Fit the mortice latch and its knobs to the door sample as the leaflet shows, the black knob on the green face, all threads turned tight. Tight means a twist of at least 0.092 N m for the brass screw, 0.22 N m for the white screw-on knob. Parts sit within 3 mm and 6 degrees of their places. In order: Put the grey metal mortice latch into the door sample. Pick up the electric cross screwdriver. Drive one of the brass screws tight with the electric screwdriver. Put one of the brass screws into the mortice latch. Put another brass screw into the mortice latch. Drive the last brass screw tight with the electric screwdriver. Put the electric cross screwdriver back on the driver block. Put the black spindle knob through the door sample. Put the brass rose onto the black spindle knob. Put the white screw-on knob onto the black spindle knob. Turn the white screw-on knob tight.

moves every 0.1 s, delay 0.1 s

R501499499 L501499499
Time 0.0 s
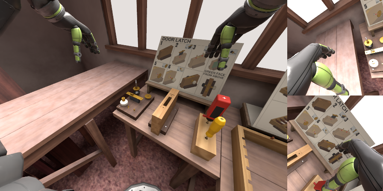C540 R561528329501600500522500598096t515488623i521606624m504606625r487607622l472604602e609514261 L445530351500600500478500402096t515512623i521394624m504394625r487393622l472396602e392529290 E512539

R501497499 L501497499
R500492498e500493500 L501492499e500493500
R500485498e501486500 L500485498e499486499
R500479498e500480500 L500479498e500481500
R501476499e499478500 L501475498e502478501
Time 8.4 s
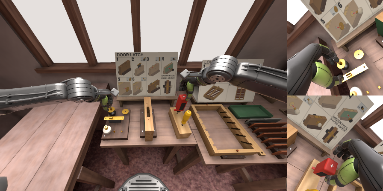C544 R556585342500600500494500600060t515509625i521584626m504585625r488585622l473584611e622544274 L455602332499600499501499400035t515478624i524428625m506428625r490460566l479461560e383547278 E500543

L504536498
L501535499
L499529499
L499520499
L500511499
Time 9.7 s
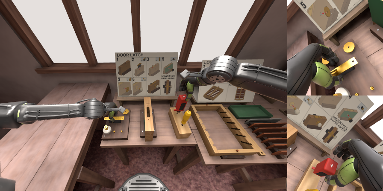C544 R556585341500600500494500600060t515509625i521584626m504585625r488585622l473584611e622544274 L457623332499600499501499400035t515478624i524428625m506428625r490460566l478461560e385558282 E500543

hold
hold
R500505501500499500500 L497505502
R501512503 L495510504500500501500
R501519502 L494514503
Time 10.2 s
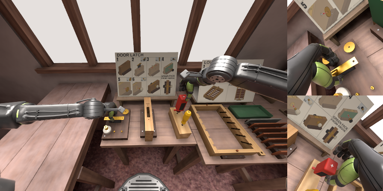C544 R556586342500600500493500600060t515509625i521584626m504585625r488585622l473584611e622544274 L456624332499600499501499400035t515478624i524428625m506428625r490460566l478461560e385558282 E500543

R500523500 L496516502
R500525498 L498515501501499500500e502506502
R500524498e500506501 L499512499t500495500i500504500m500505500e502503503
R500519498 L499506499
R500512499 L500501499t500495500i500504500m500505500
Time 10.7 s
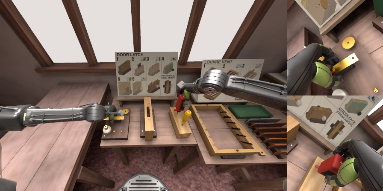C544 R556599342500600500493500600060t515509625i521584626m504585625r488585622l473584611e622548275 L454631333498600500502500400033t515478624i524429625m506429625r490460566l478461560e386561282 E500543

R500506499 Lt500495500i500504500m500505500
Lt500496500i500504500m500505500
R500499499 Lt500496500i500504500m500505500
Rt500505500i500496500m500495500r500495500l500502498 Lt500496500i500505500m500505500
Rl500502498 Lt500496500i500505500m500505500
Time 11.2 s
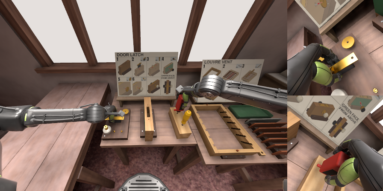C544 R556602342500600500493500600060t515509625i521584626m504585625r488585622l473584611e623549275 L454632333498600500502500400018t515470625i524436625m506438625r490460566l478461560e386561283 E500543

Ri500495500m500495500r500495500l499502498 Lt499500500i500505500m500500499
Rt500504500i500495500m500495500r500495500l499503498 Lt500497499i500501500m500501499
Rt500504500i500495500m500495500r500495500 Lt501487496i499504498m500506497r500500498l500500498
Rt500504500i500494500m500495500r500495500l500498499 Lt502476492i498509497m499511496r500500497l501500497
Rt500504500i500494500m500495500r500495500l500495500 Lt503471488i498513495m499514494
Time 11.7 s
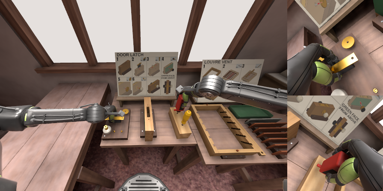C544 R556603342500600500493500600046t515516625i521577626m504577625r488577622l473585609e623549275 L454632333498600500502500400015t515469624i524439626m506439625r490460566l478461560e386561282 E500543

Rt500504500i500494500m500495500r500495500l500494500 Lt503473489i498513495m499514494r500500497l501499497
Rt500504500i500499500m500494500r500495500l500494500 Li498514495r500500497
Rt500506499i500496499m500499499r500494500l500488500 Lt503476490m499515493l501500498
Rt501517497i500491498m500497499r500498499l500490500 Lr500500497l500500498
Rt502527492i500485496m500494497r500496499
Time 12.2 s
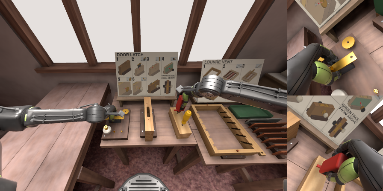C544 R556602342500600500493500600039t515518625i521572626m504572626r487571622l473576609e623549274 L454632333498600500502500400010t515465624i524440625m507440625r490460561l479460556e386561282 E500543

Rt502529492i499485496m500493498r500495499 Lr500499497l500500498
Rt502529492i499483496m500491498r500496499l500498500
Rt501528492m500491498r501496499 Lr500499498l500499498
Rr501495499
Rr501496499
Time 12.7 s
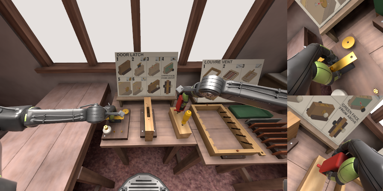C544 R556603342500600500493500600036t516520624i521571626m504572625r487571622l472568609e623549274 L454632333498600500502500400010t516465624i524440625m507440625r490459558l478460552e386561282 E500543

R500494499 L500493498r500499499l500499499
R500486499 L500484498
R499475499 L500473499
R499469498 L501466498r499499499
R500464499500500499500 L503459498500502500500
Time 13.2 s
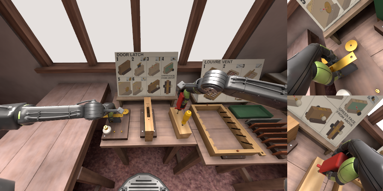C544 R556596342500600500493500600036t516520624i521571626m504572626r488571622l472567609e623548274 L454624333499600500502500400010t516465624i524440625m507440625r490458557l478458551e385559281 E500543

R500460500e499493502 L504454500500504500500e499477498
R497462500500497500500e497485501 L509458501500508500500
R493469499500491500500e496483501 L515470500501513500500
R490473500501487500500t500529491e496489502 L519481500501517500500
R487479500501485500500 L520488500501518499500
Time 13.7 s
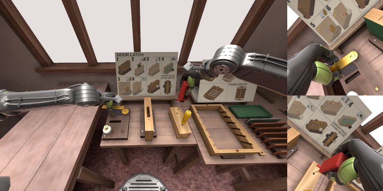C544 R554577342500600500484500599036t516520624i521571626m504572626r488571622l472567609e621541275 L460605333499600501486501401010t516466624i524440625m507440625r490458556l478458551e384549281 E500543

R487483500500484500500 L520491500501518499500
R486483499500483500500 L521491499501519500500
R487485499500484500500 L521491499501519500500
R489486499500486500500 L520491499501518499500
R492490499501491500500 L520492500501518499500
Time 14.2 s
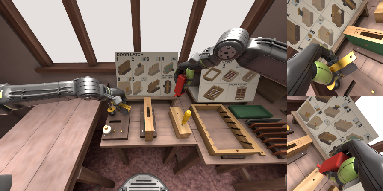C544 R548570343501600500457501590036t516520624i521572626m504572626r488571622l472567609e619539277 L470600334499600503455502411010t516465624i524440625m507440625r490458556l478458551e387547283 E500543

R496494499501496500500t499528491m501491497 L520491500501519499500
L520491499502519499500
L520491499502518499500e510496509
L521492499501518500500e510495510
L521492499501518500500e512496511
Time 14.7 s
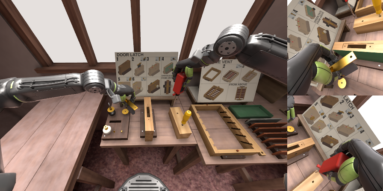C544 R546568343501600500449500586036t515520624i521571626m504572626r488571622l472567609e618538278 L483596334502600505425505434010t516465624i524440625m507440625r490458556l478458551e391545288 E500543

L521494500501519499500
L521496500501519499500
L522499499500518500500
L523502499500518500500
L524504499500518500500
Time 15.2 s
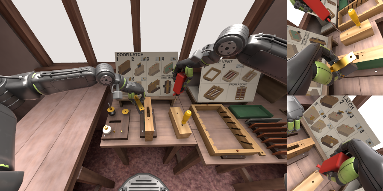C544 R546568343501600500449500586036t515520624i521571626m504572626r488571622l472567609e618538278 L495595334504600504407505465010t516465624i524440625m507440625r490458556l478458551e399546295 E500543

L524506499500519500500
L522506500500517499500
L518505500500514499500
L512502499501509500500
L505500498501504500500
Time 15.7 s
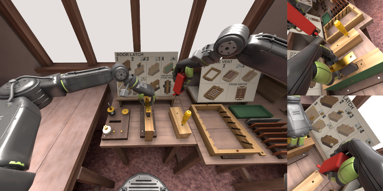C544 R546568343501600500449500586036t515520624i521571626m504572626r488571622l472567609e618538278 L508598334506600502400506495010t516465624i524440625m507440625r490458556l478458551e411552302 E500543

L501499498
hold
L499498499500500500500
hold
hold
L498498498502501498500i497514494
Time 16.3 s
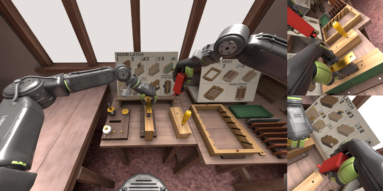C544 R546568343501600500449500586036t515520624i521571626m504572626r488571622l472567609e618538278 L509599334506600502400506497010t516465624i524440625m507440625r490458556l478458551e413553303 E500543

L498498497504501497500
L498498497503501497500
hold
hold
hold
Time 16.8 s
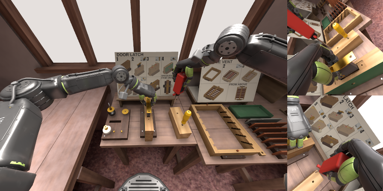C544 R546568343501600500449500586036t515520624i521571626m504572626r488571622l472567609e618538278 L508599334509599506400509499010t516466624i524440625m507441625r490458556l478458551e411554302 E500543

L499499498501500500500
Rt501528492 L499500497502500500500
L498502498502500500500
L498505498
L499508499e501502501
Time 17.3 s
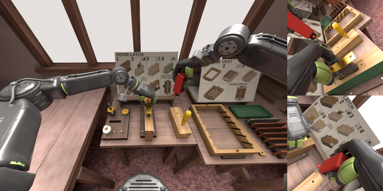C544 R546568343501600500449500586036t515520624i521571626m504572626r488571622l472567609e618538278 L508600334509599508400509499010t516466624i524440625m507441625r490458556l478458551e410554302 E500543

L500509499e502501501
L499515498
L499518498
L499516499
L499511499
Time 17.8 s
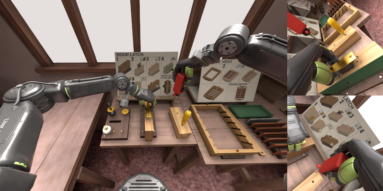C544 R546568343501600500449500586036t515520624i521571626m504572626r488571622l472567609e618538278 L508607334509599508400509499010t516466624i524440625m507441625r490458556l478458551e410557302 E500543

L499505499
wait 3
L499499498t501487496i499507498m499507497
Lt499500500i500501500m500501500
Lt500502500i500498500m500498500
Lt500504500i500496500m500496500
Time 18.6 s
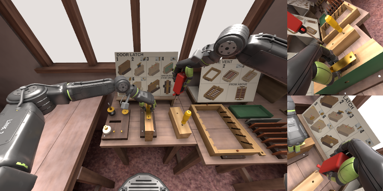C544 R546568343501600500449500586036t515520624i521571626m504572626r488571622l472567609e618538278 L508611334509599508400509499012t515467624i524439625m506440625r490458556l478458551e410559302 E500543

hold
hold
hold
Lt501502500m500501499
Lt501508501i500494500m500495499r500502503l500500502
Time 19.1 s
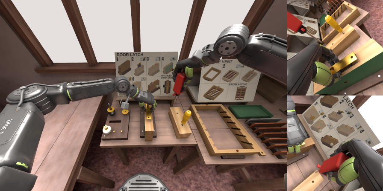C544 R546568343501600500449500586036t515520624i521571626m504572626r488571622l472567609e618538278 L508611334509599508400509499018t515469624i524435625m506435626r490458556l478458551e410559302 E500543

Lt500510501i500493500m500493499r500502506l500500503
Lt500510501m500493500r500502506l500501503
Li500499500m500497500r500500503l501502505
L499493499t499500500m500501501r500500502l501501503
L499483499t500497500r500500502l500500503
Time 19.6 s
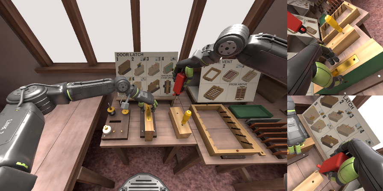C544 R546568343501600500449500586036t515520624i521571626m504572626r488571622l472567609e618538278 L508611334509599508400509499035t515479624i524429625m506428625r490460562l478460556e410559302 E500543

L493477496500498500500t500493500i500504500m500504500r500500504l501501503
L481476491499496501500i500504500m500505500
L468481487498493502500t500495500i500504500m500505500e473485484
L458491483498490502500t500496500i500504500m500505500e465486476
L454502480498488502500t500496499i500502500m500502499
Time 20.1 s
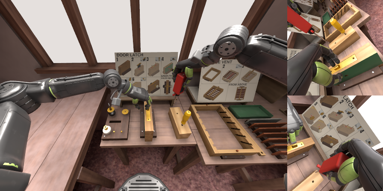C544 R546568343500600500449500586036t515520624i521571626m504572626r488571622l472567609e618539278 L498601330507600507401507491023t515472624i524434625m506434625r490460566l479461560e403554298 E500543

L454512477497488502500t501485496i499507498m500507497r500500498l500499498
L458518477497489502500t500496499i499502499m500502499r501500500l500500499
L462527477497489503500t501489497i499506499m500506499r500500498l500500498
L469530479497491502500t500503501i500499501m500499501r500500501l500500501
L477532483498493502500t500494498i500503499m500503499r500499498l500500499
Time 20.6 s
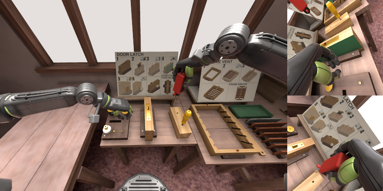C544 R546567343501600500449500586036t515520624i521571626m504572626r488571622l472567609e618538278 L475610318502600503405503469006t516461622i523440624m506441624r490460565l479461558e384553280 E500543

L485533489499495501500t499509502i501497501m500496501r500500501l500500501
L492533494t499507502r500500501e500510497
L497529498m500496502
L500522500500500501500
L500514499
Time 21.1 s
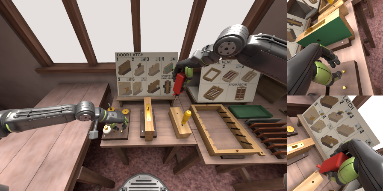C544 R546568343501600500449500586036t515520624i521571626m504572626r488571622l472567609e618538278 L469629315500600501407501463016t515468624i524438625m506437625r490460566l478461559e380560274 E500543

L500506499
L500501499
hold
Rt502528492m500491497
hold
hold
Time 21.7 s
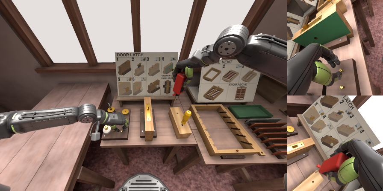C544 R546568343501600500449500586036t515520624i521571626m504572626r488571622l472567609e618538278 L469631315500600502407500463016t515469624i524437625m506437625r490460566l478461559e380562275 E500543

L499505499
L498510498
L498511498
L499508499500501500500
L500504499
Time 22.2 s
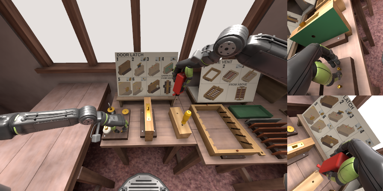C544 R546568343501600500449500586036t516520624i521571626m504572625r488571622l472567609e618538278 L468635315500600501407500463016t515469624i524437625m506437625r490460566l478461559e380564275 E500543

hold
hold
L500499499t500495500i500504500m500505500
hold
Li500505500m500506500
Lt500496500i500505500m500506500
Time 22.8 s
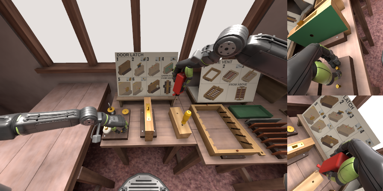C544 R546568343501600500449500586036t516520624i521571626m504572625r488571622l472567609e618538278 L468636315500600501407500464010t515466624i524440625m506440626r490460566l478461559e381564275 E500543

Lt500496500i500505500m500506500
Lt500496500i500505500m500506500
Lt500501500i500502500m500501499
Lt500499499i499500499
Lm500500499r500500499
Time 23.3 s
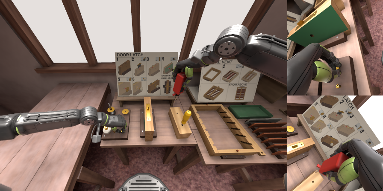C544 R546568343501600500449500586036t516520624i521571626m504572625r488571622l472567609e618538278 L468636315500600501407500464001t515463625i524445626m506447626r490460566l478461559e381564275 E500543

Ll501500499
hold
Rt500528492 Li500501500r500500499
hold
L500498499
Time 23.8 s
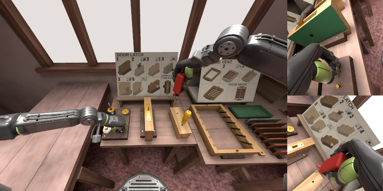C544 R546568343501600500449500586036t516520624i521571626m504572625r488571622l472567609e618538278 L468636315500600501407500464002t515463624i523444625m506446625r490460565l479461558e381564275 E500543

L500494499
L500489499
L500488499
L500490498
L500494499
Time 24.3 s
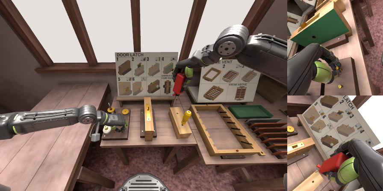C544 R546568343501600500449500586036t516520624i521571626m504572625r488571622l472567609e618538278 L469633315500600501407500464002t515463624i524444625m506446625r490460564l479461558e380563275 E500543

L500497500
L500498499
hold
hold
L503489499
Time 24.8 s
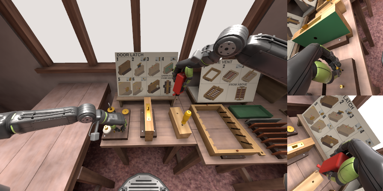C544 R546568343501600500449500586036t516520624i521571626m504572625r488571622l472567609e618538278 L469631314500600501407500464002t515463624i524444625m506446625r490460564l479461558e380562274 E500543

L506478500500499500500
L512467505500497499500
L517459510500496498500e506484512
L520456515500494497500e511481517
L523458520500493497500
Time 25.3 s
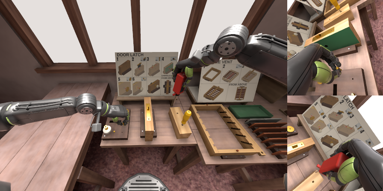C544 R546568343501600500449500586036t516520624i521571626m504572625r488571622l472567609e618538278 L475616318502600501409502459002t515463624i524444625m506446625r490460564l479461558e382557277 E500543

L527464525500494497500
L532472528500495497500
L536482531
L538490533
L538494532e540495529
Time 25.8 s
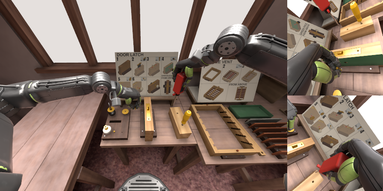C544 R546568343501600500449500586036t516520624i521571626m504572625r488571622l472567609e618538278 L492600333506600501413506452002t515463624i524444625m506446625r490460564l479461558e395551292 E500543

L536497530
L527503522
L517508514
L507512507
L501513501
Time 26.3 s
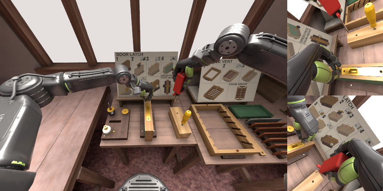C544 R546567343500600500449500586036t516520624i521571626m504572625r488571622l472567609e618538278 L507602346506600501413505452002t515463624i524444625m506446625r490460564l479461558e412550303 E500543

L499508499
L499503498
hold
L499500499
Rt499528493
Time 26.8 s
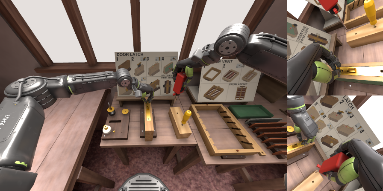C544 R546567343501600500449500586036t516520624i521571626m504572625r488571622l472567609e618538278 L508605346506600502413506452002t515463624i524444625m506446625r490460564l479461558e413553304 E500543

hold
hold
hold
L499498498
L498498498
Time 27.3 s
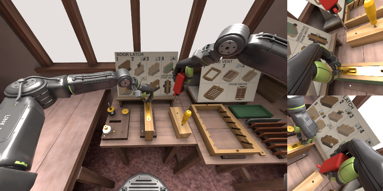C544 R546567343501600500449500586036t514520625i521571626m504571625r488571622l472567609e618538278 L508605347506600502413506452002t515463624i524444625m506446625r490460564l479461558e413553304 E500543

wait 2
Rt501529492
hold
L500500499
L501502500
L501503500
L500503500
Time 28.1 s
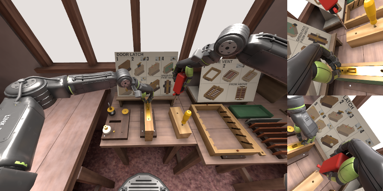C544 R546567343501600500449500586036t514520625i521571626m504571625r488571622l472567609e618538278 L508606347506600502413506452002t515463624i524444625m506446625r490460564l479461558e414553304 E500543

hold
hold
L499499498
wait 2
Rt502529492 L498498499
L498497499
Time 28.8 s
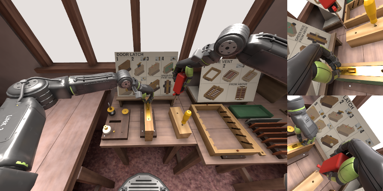C544 R546567343501600500449500586036t514520625i521571626m504571625r488571622l472567609e618538278 L508607347506600502413506452002t515463624i524444625m506446625r490460564l479461558e414554304 E500543

hold
L499500498
hold
L499500499
hold
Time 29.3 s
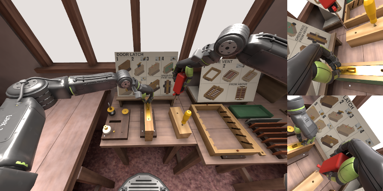C544 R546567343501600500449500586036t515520625i521571626m504571625r488571622l472567609e618538278 L508607347506600502413506452002t515463624i524444625m506446625r490460564l479461558e414554304 E500543

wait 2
L499497498
L500496498
hold
L499500499
L499501499
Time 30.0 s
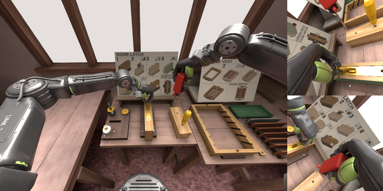C544 R546567343501600500449500586036t515520625i521571626m504571625r488571622l472567609e618538278 L508606347506600502413506452002t515463624i524444625m506446625r490460564l479461558e414554304 E500543

hold
hold
hold
L499501499
L499502499
L499502498
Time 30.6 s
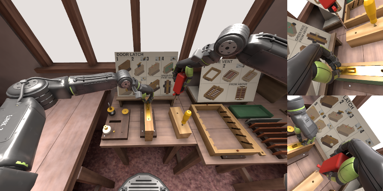C544 R546567343501600500449500586036t515520625i521571626m504571625r488571622l472567609e618538278 L508607347506600502413506452002t515463624i524444625m506446625r490460564l479461558e414554304 E500543

Rt503529492 L499502498
hold
L499500499
hold
L499499499
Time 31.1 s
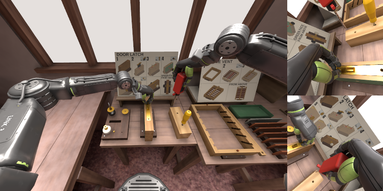C544 R546567343501600500449500586036t516519625i521571626m504571625r488571622l472567609e618538278 L508608347506600502413506452002t515463624i524444625m506446625r490460564l479461558e414555304 E500543

hold
hold
L499500499
L499502499
L499502499
L499502499
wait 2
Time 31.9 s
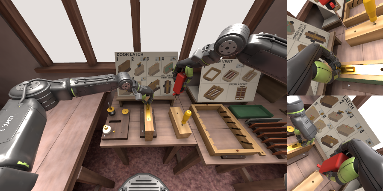C544 R546567343501600500449500586036t516520625i521571626m504571625r488571622l472567609e618538278 L508610347506600502413506452002t515463624i524444625m506446625r490460564l479461558e414556304 E500543

Rt501529491r500496499
hold
hold
L499499498t500499500
Lt500499500i500501500
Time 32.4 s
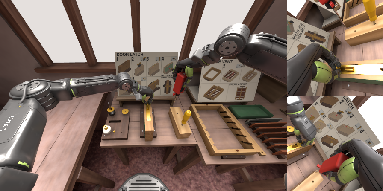C544 R546567343501600500449500586036t516520624i521571626m504571625r487571622l472567609e618538278 L508610347506600502413506452002t515463624i524444625m506446625r490460564l479461558e414556304 E500543

Lt500502500i500498500m500498500
Lt500505500i500495500m500495500
Lt500507500i500493500m500490500
Rt500529492 Lt500505500m500492500r500500501l500500501
hold
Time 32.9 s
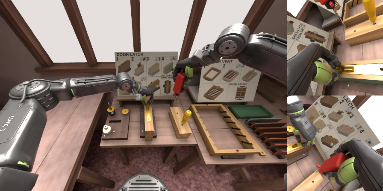C544 R546567343501600500449500586036t516520624i521571626m504571625r487571622l472567609e618538278 L508610347506600502413506452013t515468624i524439625m507439625r490460564l479461558e414556304 E500543

Lm500499500
L499493499r500500501
L499484499
L491479494500498500500e492486496
L478480485500496501500
